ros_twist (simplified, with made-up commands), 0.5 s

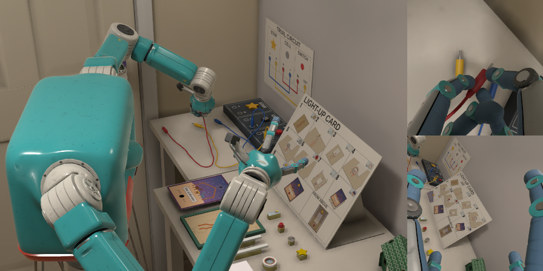R 438 -194 432, 32 94 -11, 94 -33 -12, 126, tips 0 -73 123, 72 0 123, 0 72 123, -72 0 123. L 307 693 61, -3 55 -83, -23 81 54, 0, tips 0 25 123, 10 0 126, 0 17 79, -11 0 125. Base. Camera 290 -1390 1159, 1 87 -50, 100 -2 -2

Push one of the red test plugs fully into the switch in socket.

right_twist: {linear: {x: 0.000, y: 0.000, z: 0.000}, angular: {x: 0.00, y: 0.00, z: 0.00}}
right_gripper: {position: 0.126}
right_thumb: {thumb_x: 0.000, thumb_y: 0.000, thumb_z: 0.000}
right_index: {index_x: 0.000, index_y: 0.000, index_z: 0.000}
right_middle: {middle_x: 0.000, middle_y: 0.000, middle_z: 0.000}
right_ring: {ring_x: 0.000, ring_y: 0.000, ring_z: 0.000}
left_twist: {linear: {x: 0.160, y: 0.035, z: 0.004}, angular: {x: 0.07, y: -0.17, z: -0.48}}
left_gripper: {position: 0.000}
left_thumb: {thumb_x: 0.000, thumb_y: 0.000, thumb_z: 0.000}
left_index: {index_x: 0.000, index_y: 0.000, index_z: 0.000}
left_middle: {middle_x: 0.000, middle_y: 0.000, middle_z: 0.000}
left_ring: {ring_x: 0.000, ring_y: 0.000, ring_z: 0.000}
cmd_vel: {linear: {x: 0.000, y: 0.000}, angular: {z: 0.000}}
